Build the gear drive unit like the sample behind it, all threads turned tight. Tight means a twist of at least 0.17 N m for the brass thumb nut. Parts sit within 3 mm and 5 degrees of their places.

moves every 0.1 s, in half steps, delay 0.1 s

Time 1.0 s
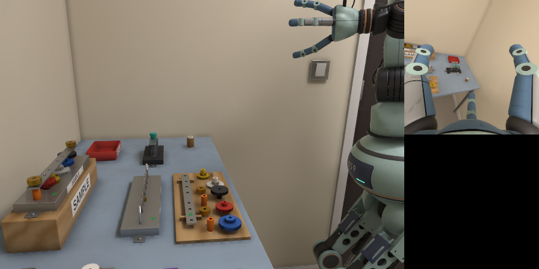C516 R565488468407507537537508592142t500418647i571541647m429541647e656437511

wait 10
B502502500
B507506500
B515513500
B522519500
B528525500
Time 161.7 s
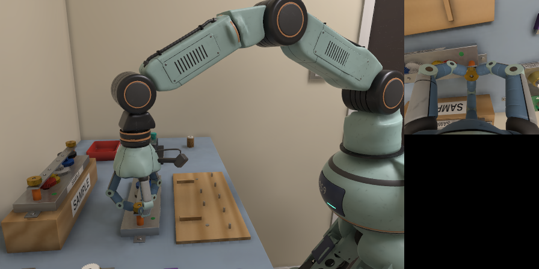C516 R468585391500600500431500427019t500482632i515508632m485509632e541488426

R500498500500614500500
R500498500500614500500
R500498500499612498500
R500498500500602500500
R500498500500566500500
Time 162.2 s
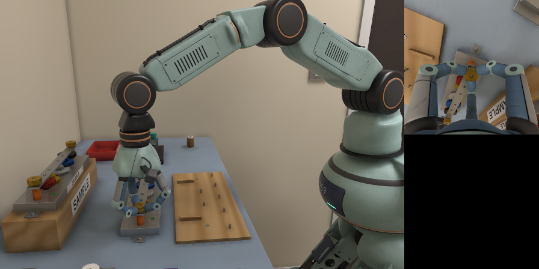C516 R468585391500600500405500532019t500482632i515508632m485509632e540489426

hold
hold
hold
R500498500500506500500t500509494i486494491m512491491
R500498500500516500500t500514491i481491486m517489486
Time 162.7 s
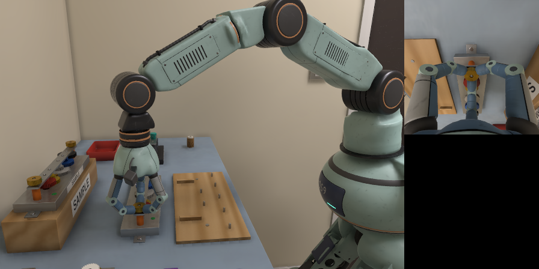C516 R468585391500600500410500543019t500483632i515508632m485509632e540489426

R500498500500536500500i481491485
R500498500500556500500m517489486
R500498500500574500500t500513491
R500498500500588500500
R500498500500594500500
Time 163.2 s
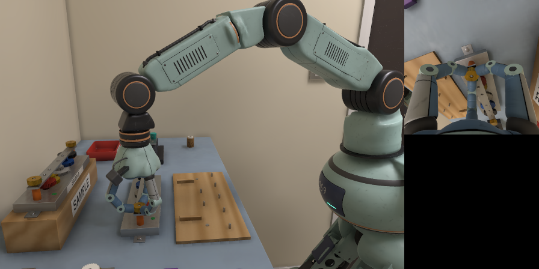C516 R468585391500600500440501580017t500483632i515507632m486509631e540489426

R500498500500590500500
R500498500500568500500i480493486m515487487
R500498500500542500500
R500498500500520500500
Ri480495486m514485487
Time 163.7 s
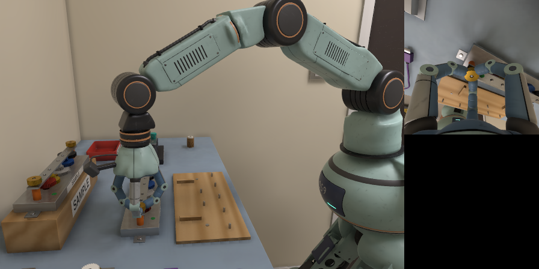C516 R468585391500600499497501600017t500483631i516506632m487511631e540489426

R500498500500502500500
hold
hold
R500498500500506500500i479495486m513484487
R500498500500514500500
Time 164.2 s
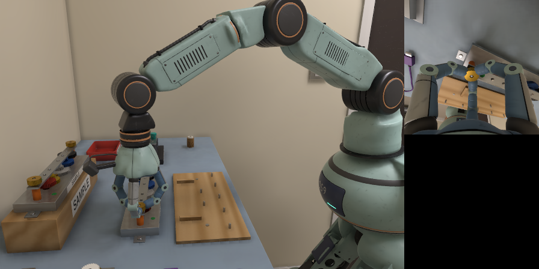C516 R468585391500600499498501600017t500484631i515506632m487510631e540489426

R500498500500530500500
R500498500500544500500
R500496500500544500500
R500496500500536500500i479496486m513484486
R500498500500522500500
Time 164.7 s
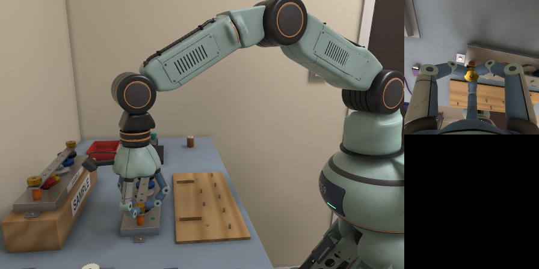C516 R468585391500600499531501595017t500483631i515506632m487510631e541488426

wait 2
Rt500510493i485494490m512490490
Rt500503498i494499497m504495497
Rt500499500i500501500m499500500
R500498500t500497500i502502500m497501500
R500498500t500495500i503503500m496501500
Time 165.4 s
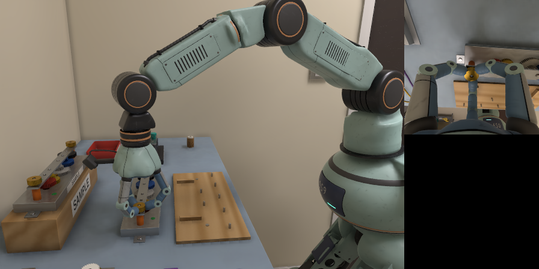C516 R468585391500600499534501594023t500481632i518507632m484512632e541488426

Rt500489501i509508500m490504500
Rt500491501i508507500m491503500
Rt500495500i505505500
Rt500499500m498500501
hold
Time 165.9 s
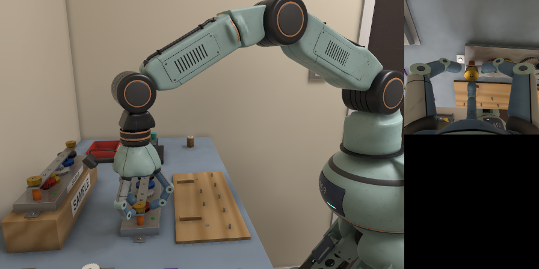C516 R468585391500600499535501594041t500471633i525514632m476514633e541488426

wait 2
R500498500
R500490500
R503476500
R510456502500498503500
R519438508498498510500
R541422519494498518500
